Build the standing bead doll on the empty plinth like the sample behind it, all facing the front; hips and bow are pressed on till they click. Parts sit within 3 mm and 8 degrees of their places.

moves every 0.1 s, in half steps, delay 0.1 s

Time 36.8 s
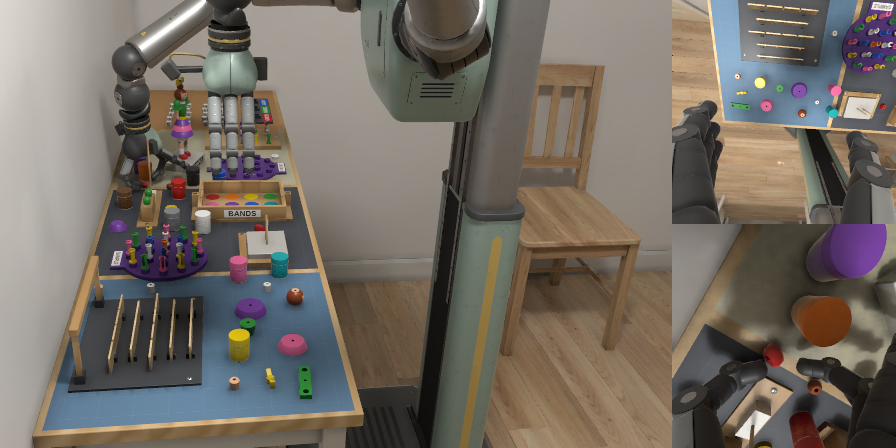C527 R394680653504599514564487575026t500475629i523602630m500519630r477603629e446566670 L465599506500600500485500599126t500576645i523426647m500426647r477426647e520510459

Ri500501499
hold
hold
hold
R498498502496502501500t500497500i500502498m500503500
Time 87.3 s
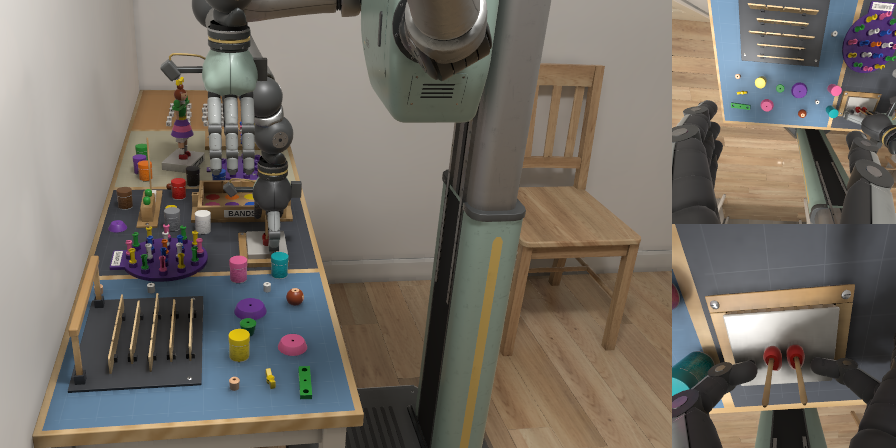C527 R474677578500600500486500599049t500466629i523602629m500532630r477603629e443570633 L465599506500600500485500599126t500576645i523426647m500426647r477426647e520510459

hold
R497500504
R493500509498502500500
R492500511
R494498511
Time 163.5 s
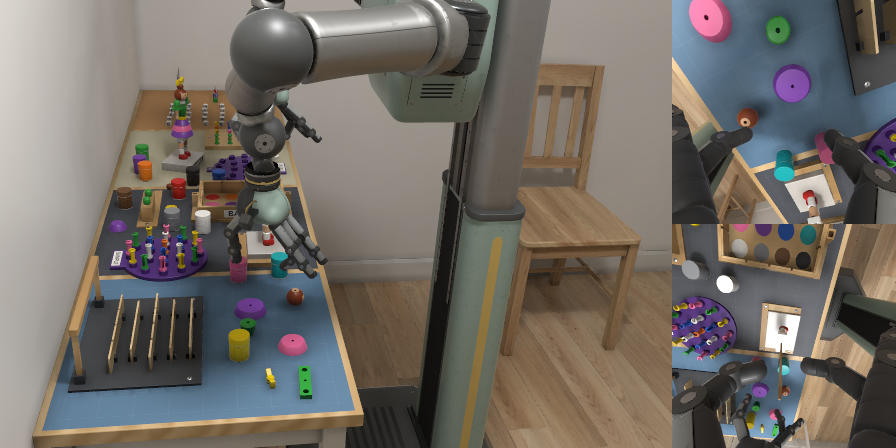C527 R469634597500600499594500535030t500475629i523598634m500523631r477603629e447530657 L475662528501600500405501532067t500548645i523401632m500464637r477397629e484553466

R485580593i500504496e503554579 L495514489500502500500t500491493
R489576583e508564578 L495512489500502500500t500491490m500502497
R490568571e511566570 L495512489500504500500t500495494
R492552555e513548554 L495512489t500496494
R495536540502500502500i500504497e510530534 L496514487498502500500t500497496
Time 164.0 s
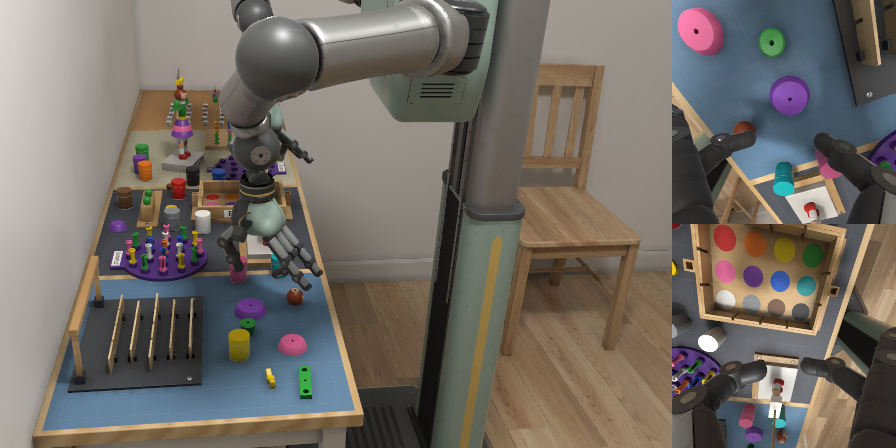C527 R465652615500600500594500535030t500475629i523597634m500523631r477603629e449546677 L473666525501600500406501534054t500538636i523401632m500466634r477397629e486555464

R499520520e504518515 L496514487498502500500t500499501i500497497m500503499
Re501508506 L495512489t500497502i500500499m500508498r500503503
R502500500i500504496 L497508492500502500500t500500499i500497497m500499500r500501500
L499506494r500500499
Ri500504497 L499504496i500493494r500498498
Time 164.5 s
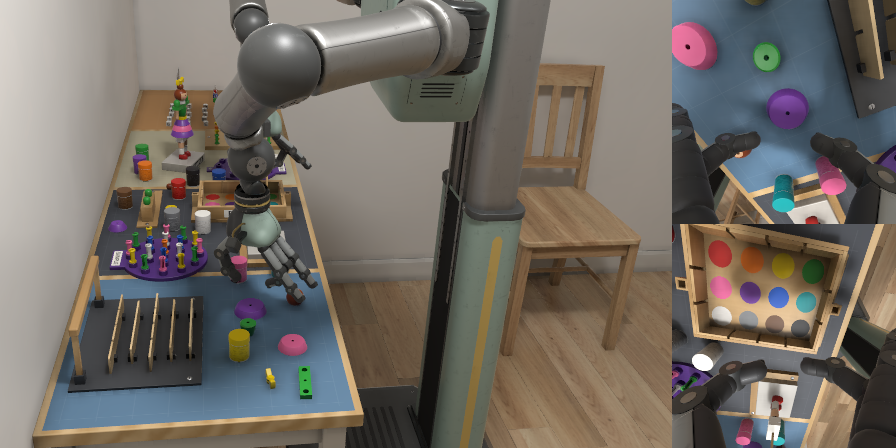C527 R465654618500600500594500535030t500475629i523599632m500523631r477603629e450548680 L472669522502600499407502536051t500535633i523402633m500467634r477399630e486557463

L499504496
L499504496500502502500i500496496
Ri500501499 L499506496
L501504496
hold
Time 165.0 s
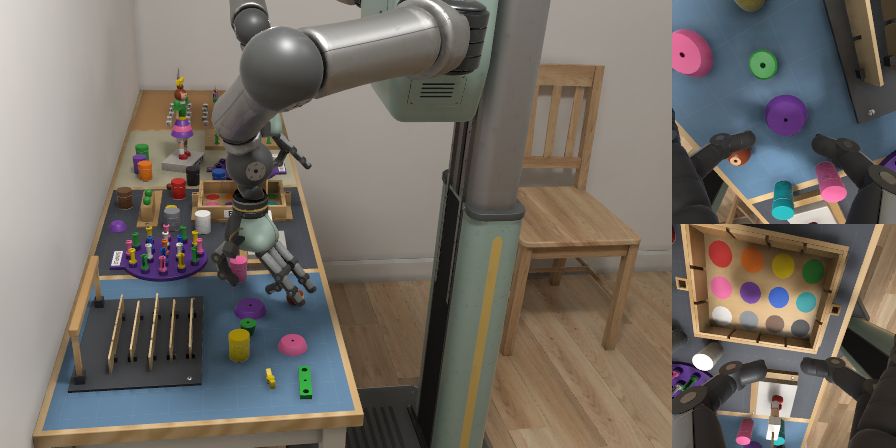C527 R465654618500600500594500535030t500475629i523602629m500523631r477603629e450548680 L471671521501600499407501537053t500536633i523398629m500465634r477397629e487558463

hold
L502502502
L502514502
L502528502500500498500
L502540502e495534505
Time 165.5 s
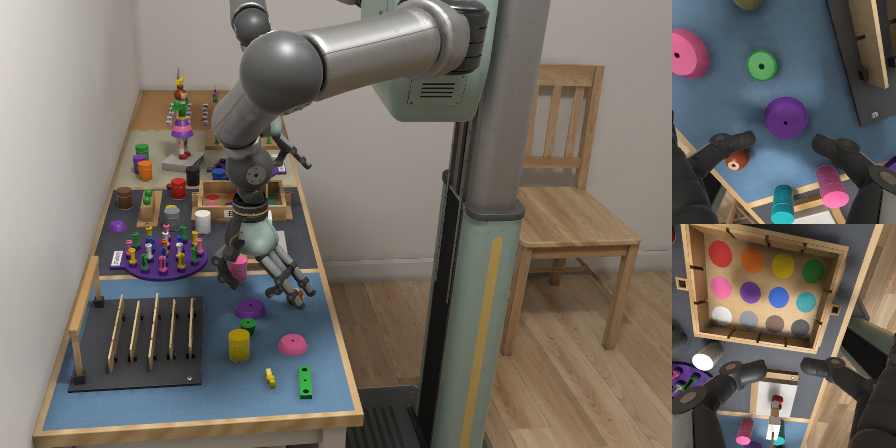C527 R465654618500600500594500535030t500475629i523602629m500523631r477603629e450548680 L471675521502600499407502537053t500536633i523398629m500465634r477397629e486560463

L502544500e501546504
L502536500e504538501
L502526500e500522502
L502512500
hold
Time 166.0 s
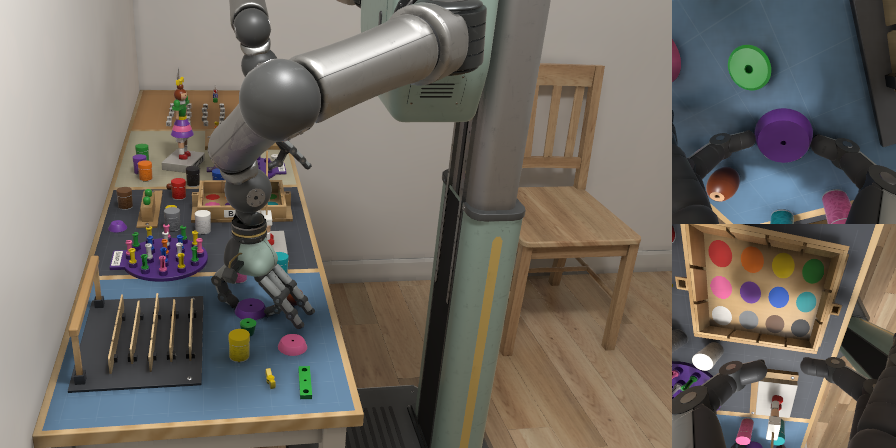C527 R465654618500600500594500535030t500475629i523602629m500523631r477603629e450548680 L471682521502600500407502537052t500535631i523398629m500465634r477397629e486567464

hold
Lt500502502
Lt500500499m500502498
L504506499t500496498m500505497
Lm500505497
L506504497t500498500m500500499
Li500501501m500503500r500502501
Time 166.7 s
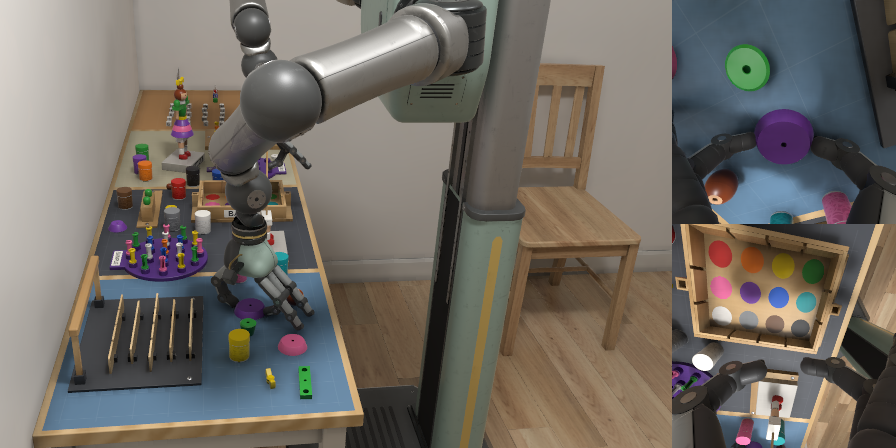C527 R465655618500600500594500535030t500475629i523602629m500523631r477603629e450548680 L471683521502600500407502537048t500534629i523398629m500468631r477397629e487568464

Lt500496501i500504503m500508499r500506505
Lt500494500i500506505m500512497r500506505
Li500506505r500506505
Lt500493498i500506505r500506505
Lt500492497i500506505m500511495r500506505
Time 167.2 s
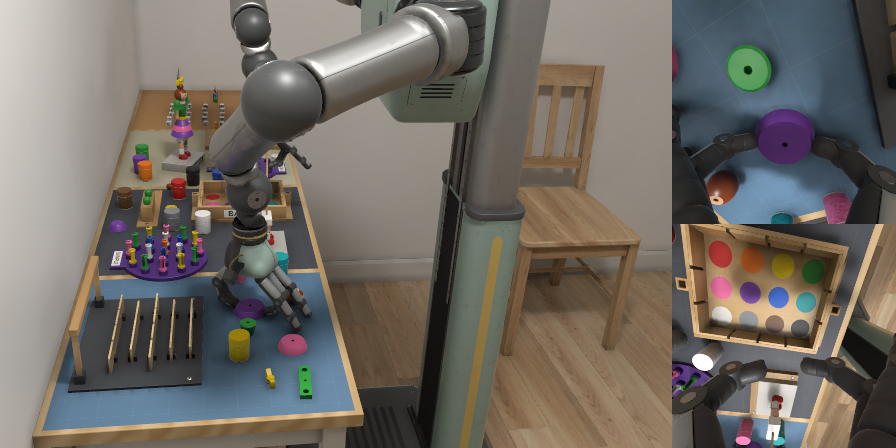C527 R465654618500600500594500535030t500475629i523602629m500523631r477603629e450548680 L471683521502600500407502537047t500534630i523403634m500469631r477404634e487568463

Li500507505r500507505
L504500499
L502484500i500507504m500510496r500507505
L500462500i500507504r500507504
L502434502i500507504r500507504
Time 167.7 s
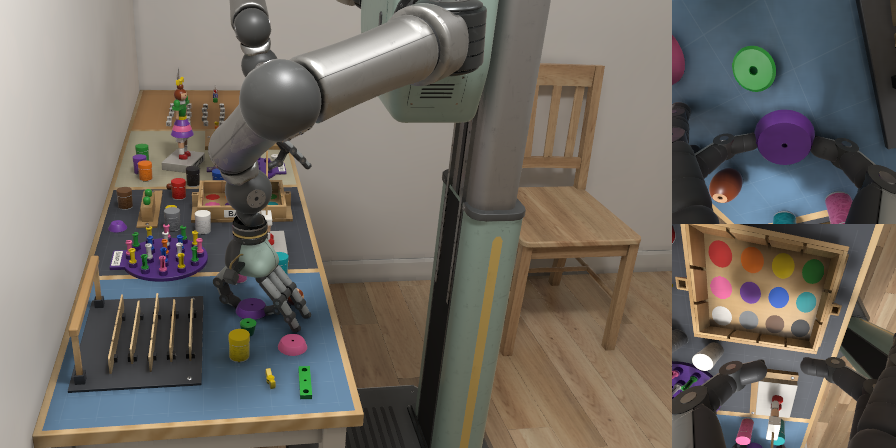C527 R465655618500600500594500535030t500475629i523602629m500523631r477603629e450548680 L471681521503600499407503537046t500533629i523410638m500470631r477410639e487566463

L503410506i500507504r500506504
L502392518r500507504
L503386535i500506503e486430516
L503390555i500505503r500502501e472428530
L505398569500502500500i500505503r500501500e463430547
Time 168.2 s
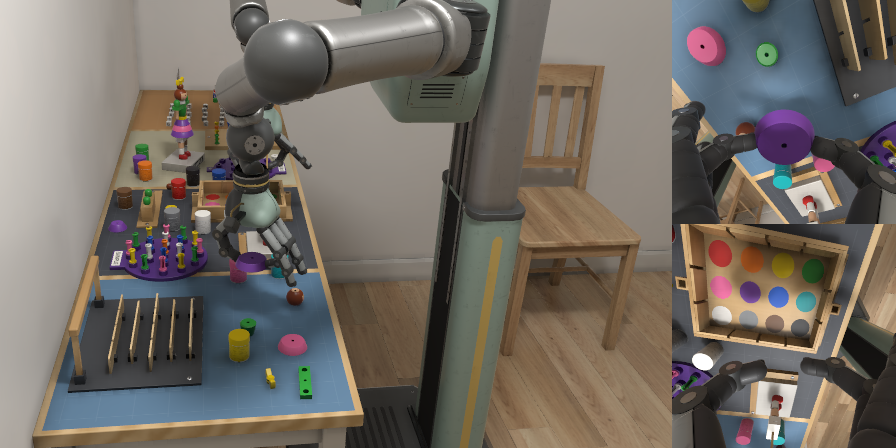C527 R465654618500600500594500535030t500475629i523602629m500523631r477603629e450548680 L471651528501600500407501537046t500533629i523419643m500470631r477419644e486549464

L505406581e456418571
L506414590e457416581
L507422598500500500500r500503501
L506432602
L506444606
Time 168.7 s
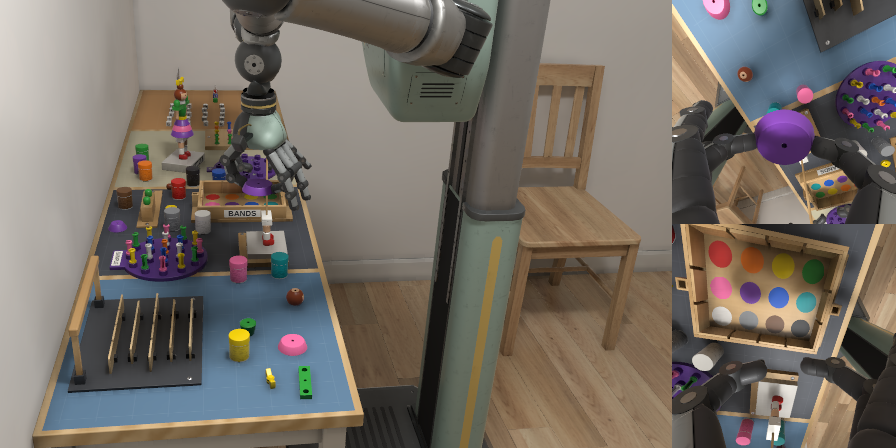C527 R465654618500600500594500535030t500475629i523602629m500523631r477603629e450548680 L472630550501600499407501537046t500533629i523422645m500470631r477421644e474529486

L507454608e472452605
L507474598e482450601
L505494579e485476583
L505512549
L503520523
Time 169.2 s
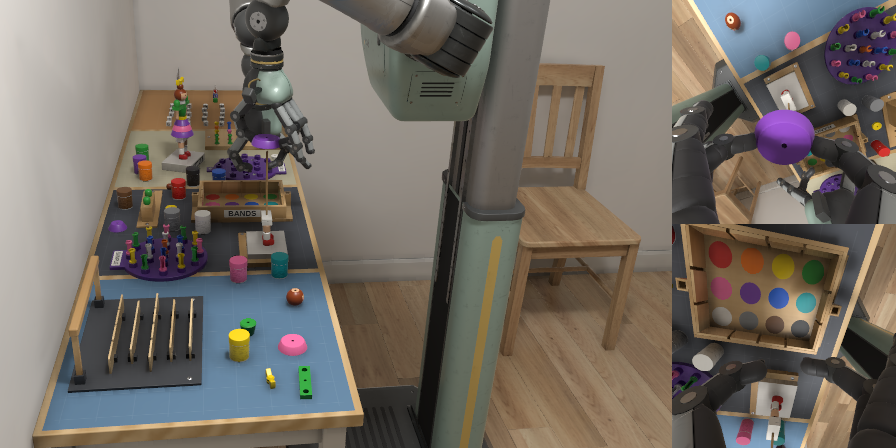C527 R465655618500600500594500535030t500475629i523602629m500523631r477603629e450548680 L473623576501600499407501537046t500533629i523422645m500470631r477422645e468521510

L501514504
L502504498
hold
L504498501500500502500
hold
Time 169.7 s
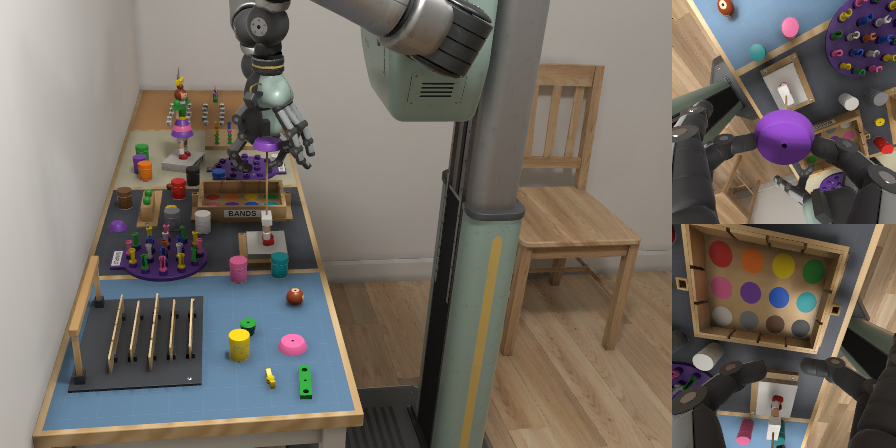C527 R465654618500600500594500535030t500475629i523602629m500523631r477603629e450548680 L473626578501600499407501537046t500533629i523422645m500470631r477422645e467523512

hold
L500500498502500500500
L498504498506500497500
L498508498511500495500
L500508498509500495500
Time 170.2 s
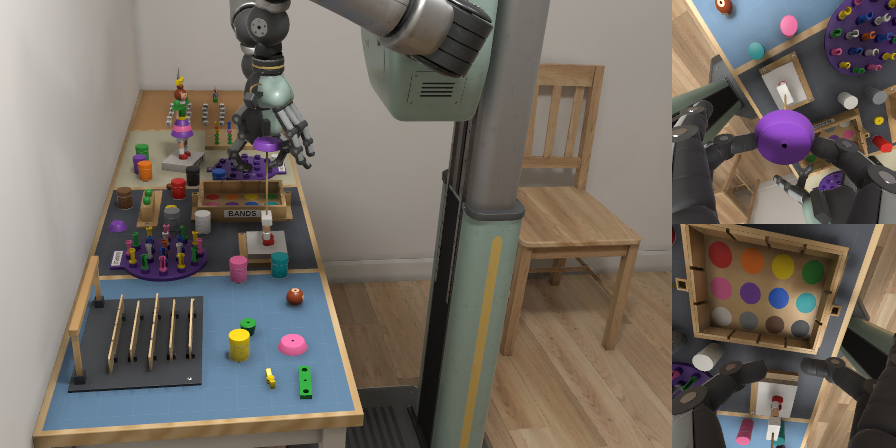C527 R465655618500600500594500535030t500475629i523602629m500523631r477603629e450548680 L473627578502600504407501537046t500533629i523422645m500470631r477422645e467525508

L502506498
L502506500502500500500
L502506500
L502506498
L502506498
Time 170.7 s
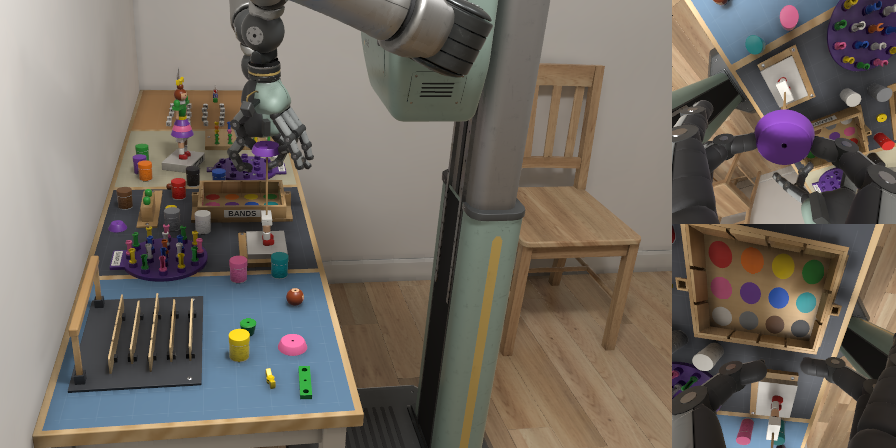C527 R465654618500600500594500535030t500475629i523602629m500523631r477603629e450548680 L473629578503600506407501537046t500533629i523422645m500469630r477422645e467527507

L502506498
hold
hold
L502512498505500497500
L504526499513500494500
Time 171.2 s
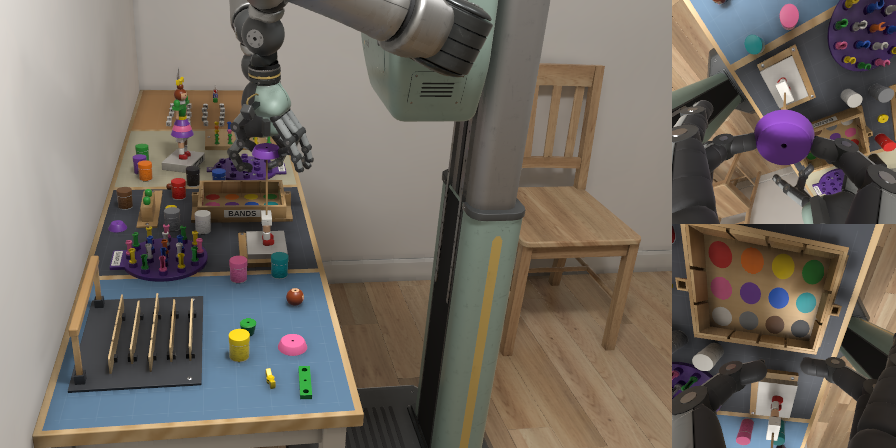C527 R465654618500600500594500535030t500475629i523602629m500523631r477603629e450548680 L473631578504600507407502537046t500533629i523422645m500469630r477422645e466529506

L503534496526498489500
L503538494538498487500
L503544494547500482500
L503546496549500480500
L503542496545500484500
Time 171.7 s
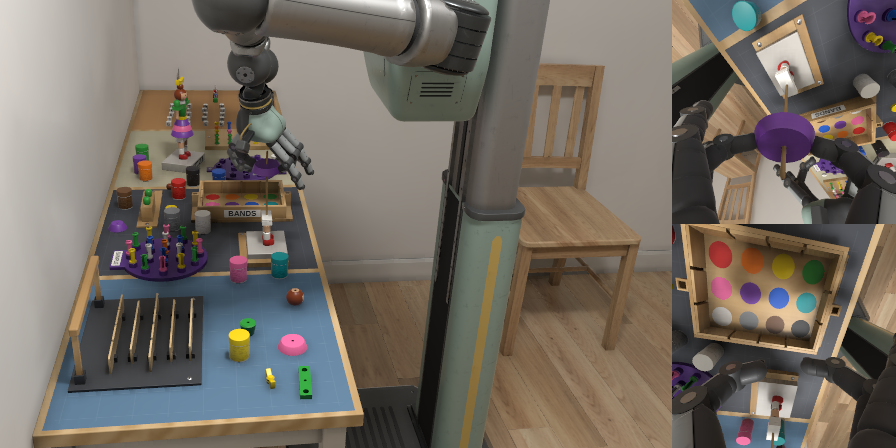C527 R465654618500600500594500535030t500475629i523602629m500523631r477603629e450548680 L473642579518590540407502537046t500533629i523422645m500470630r477422645e472550481

L503538496536500489500e539566439
L502544498521500493500e520548472
L502552500e500538500
L502554500
L502552500
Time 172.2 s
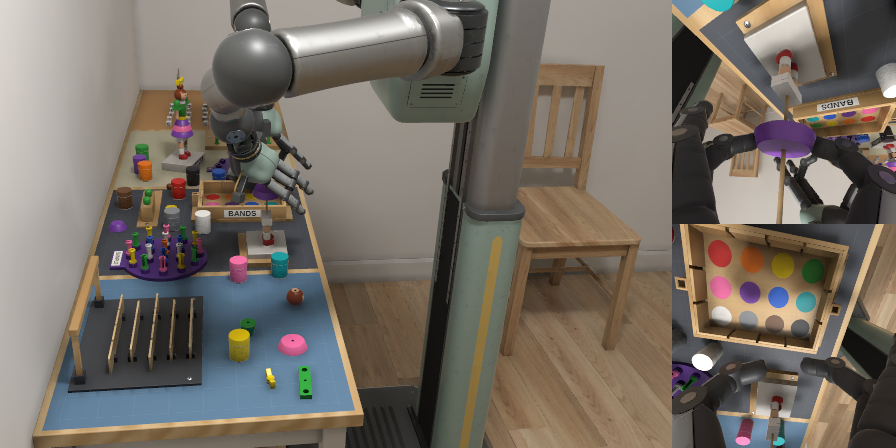C527 R465654618500600500594500535030t500475629i523602629m500523631r477603629e450548680 L474655579524580555407502538046t500533629i523422645m500470630r477422645e476563474

L502540498
L503526496
L502514498
hold
hold
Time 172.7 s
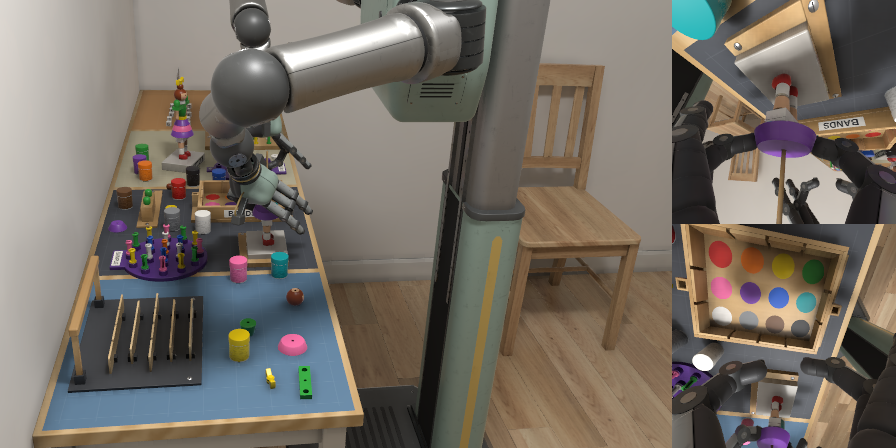C527 R465654618500600500594500535030t500475629i523602629m500523631r477603629e450548680 L474661579523580555407501538046t500533629i523422645m500470630r477422645e476568475

hold
Lt500496499m500505499
Lt500500499m500501500
Lt500501501m500499500
Lt500501502
Lt500501503m500499501
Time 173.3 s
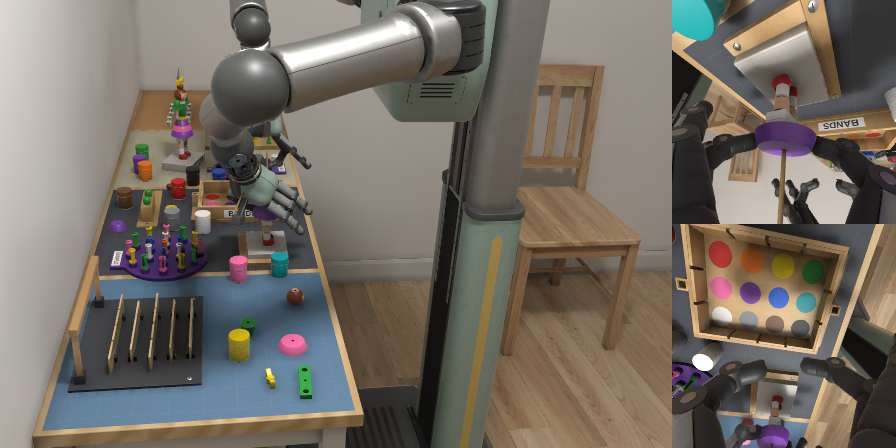C527 R465654618500600500594500535030t500475629i523602629m500523631r477603629e450548680 L474661579523580555407501537049t500535630i523422645m500469631r477422645e476568475

Lt500501503m500498501
L502498500t500501503m500497503
Lt500501502i500493496m500497504r500493497
Lt500501500i500486492r500486492
L502496500i500484491m500499502r500486492
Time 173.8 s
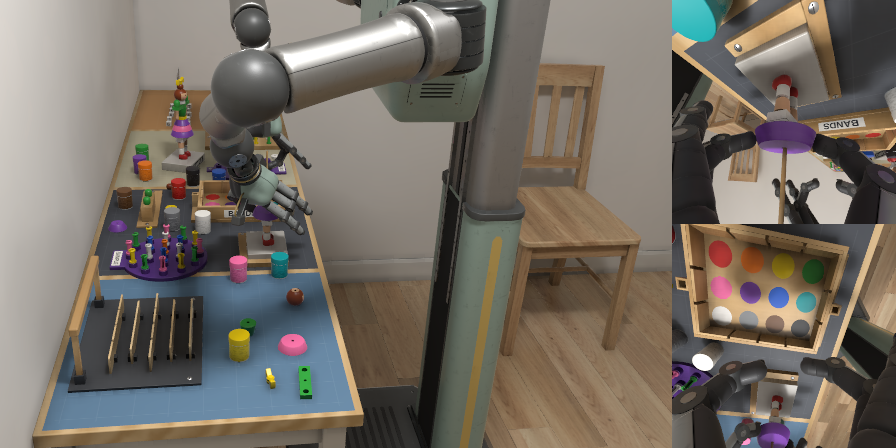C527 R465654618500600500594500535030t500475629i523602629m500523631r477603629e450548680 L474661579523580555407501538053t500536633i523420644m500465634r477419644e476567475

L502480498i500484490r500487491
L501462494t500501500i500488491r500489492
L493454475496498501500i500491493r500491493
L488458452490494503500r500492494
L483472421483490506500r500496497e531454462
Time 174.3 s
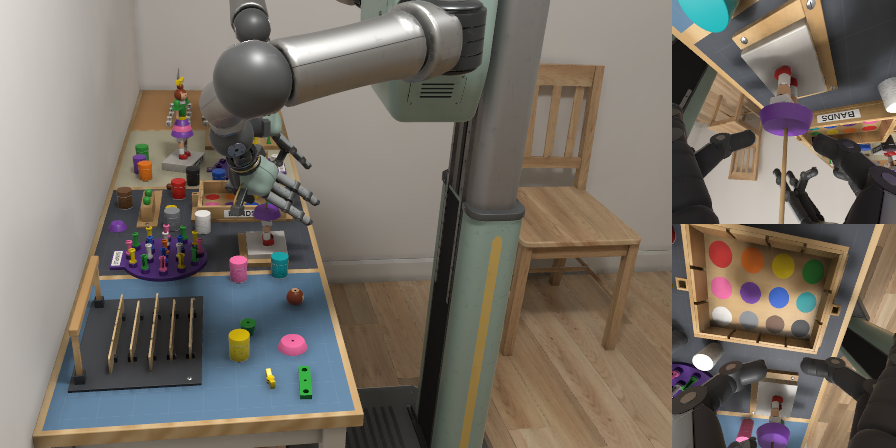C527 R465654618500600500594500535030t500475629i523602629m500523631r477603629e450548680 L472653573521583552406502535055t500537633i523398630m500465635r477400631e479561471

L482490395479488507500i500499499r500497498e542458455
L490506380477488507500e551470450
L497516374475486507500e553474453
L511526378473486506500
L521532378471486506500
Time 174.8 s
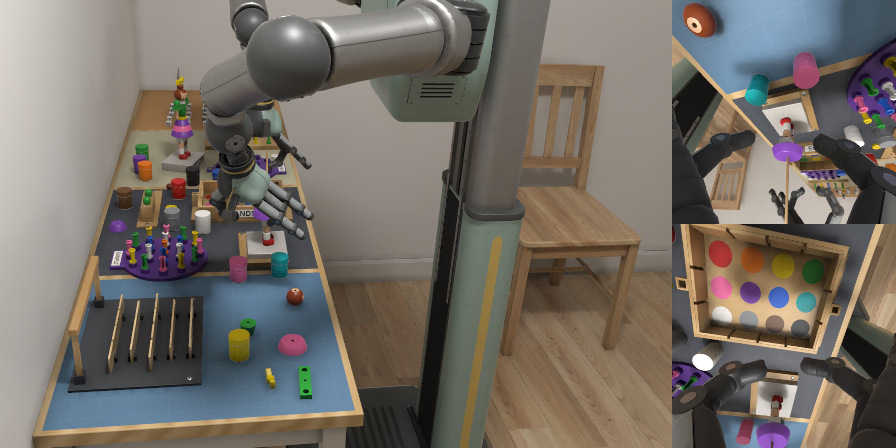C527 R465654618500600500594500535030t500475629i523602629m500523631r477603629e450548680 L469654544511592537403502524055t500537633i523398629m500465635r477397629e493553457

L532536383473486504500
L542536387473486504500e568524457
L553540390473486504500e572536459
L560540397473486502500e573534466
L561536409476488501500
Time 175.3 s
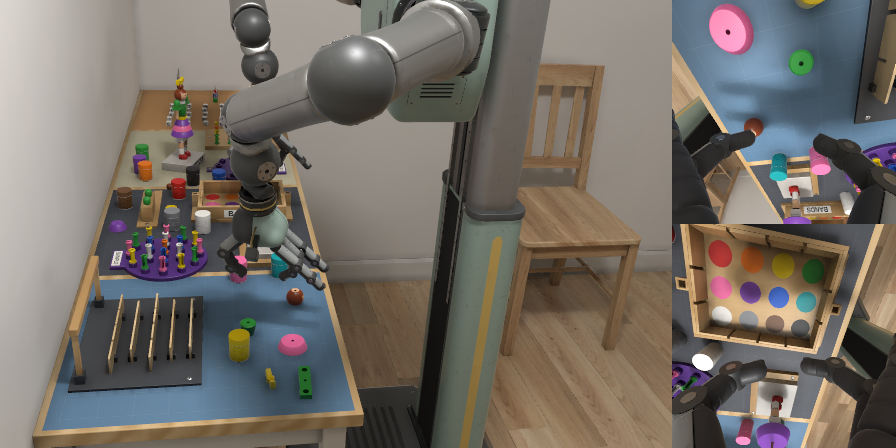C527 R465654618500600500594500535030t500475629i523602629m500523631r477603629e450548680 L480665512503599514401502511055t500537633i523398629m500465635r477397629e514559446

L556532427480490501500
L543522449486494502500e548520486
L529514468490496501500e531518492
L516506484
hold
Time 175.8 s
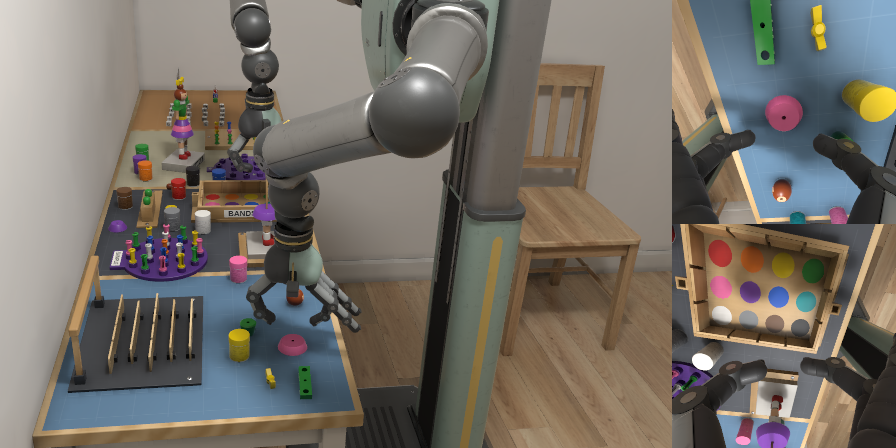C527 R465654618500600500594500535030t500475629i523602629m500523631r477603629e450548680 L491671496502600500400502503055t500537633i523398629m500465635r477397629e526563442

hold
hold
hold
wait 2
L499498504
hold
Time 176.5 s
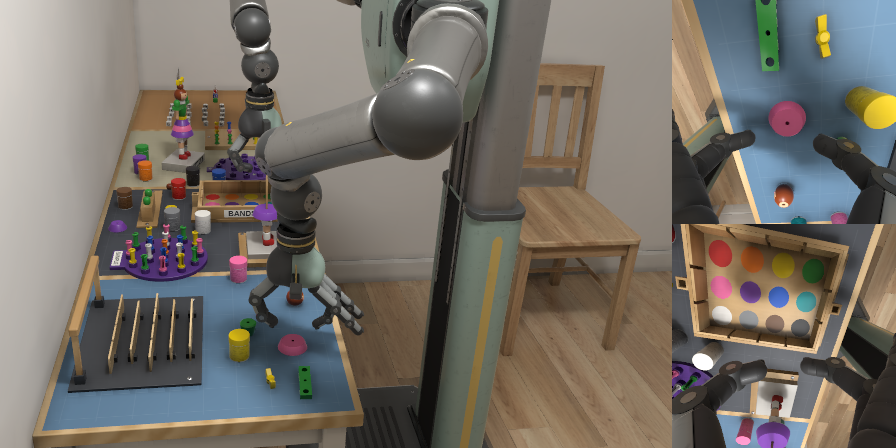C527 R465654618500600500594500535030t500475629i523602629m500523631r477603629e450548680 L491671496502600500400502503055t500537633i523398629m500465635r477397629e525563442

hold
hold
L502514502t500496496m500503496
L502530502t500495499i500501501m500506499r500501501
L502540500t500499499i500500499m500501499r500501500
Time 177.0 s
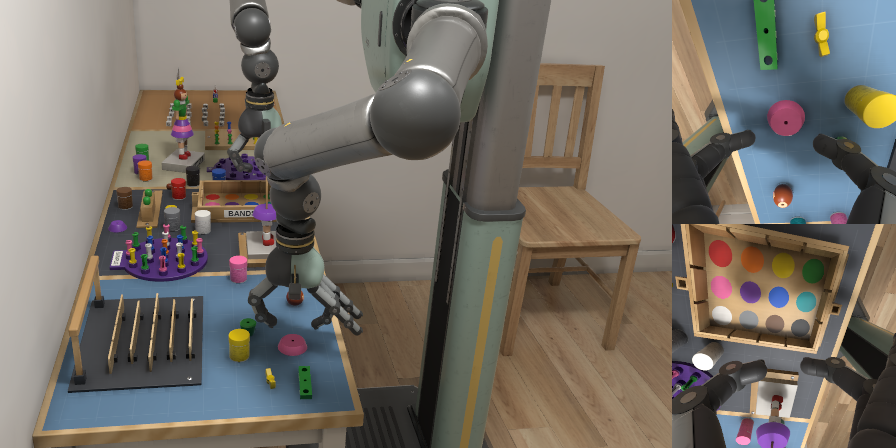C527 R465654618500600500594500535030t500475629i523602629m500523631r477603629e450548680 L491675496502600500400502503050t500535631i523398629m500467633r477397629e524564443

L500544500t500498499i500501500m500502499
L502538502t500495499i500503503m500509496r500502502
L502524502t500499497i500499499m500500497r500497498
L502510500t500498500i500500501m500503499r500497497
L504504501t500503500i500499499m500495500r500496496
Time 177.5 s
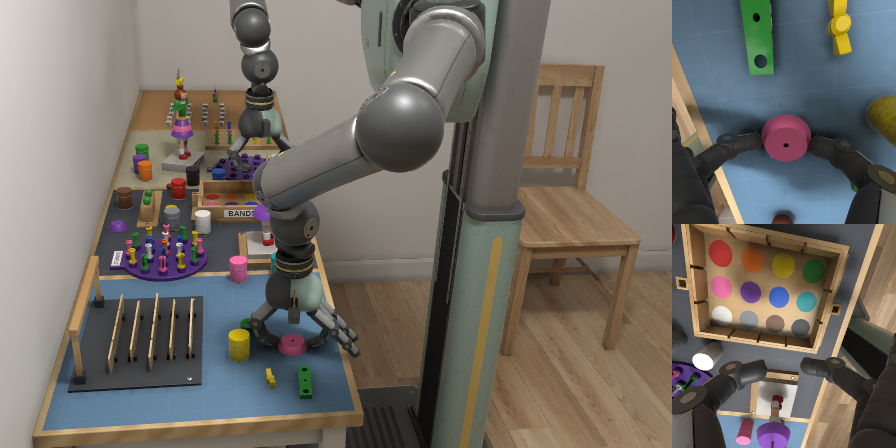C527 R465654618500600500594500535030t500475629i523602629m500523631r477603629e450548680 L491683496502600500400502503042t500531629i523398630m500472630r477400632e521568444

Li500497498
Lt500503501i500498498m500495500
Lt500503501
Lt500497501m500501501
Lt500493501m500504501
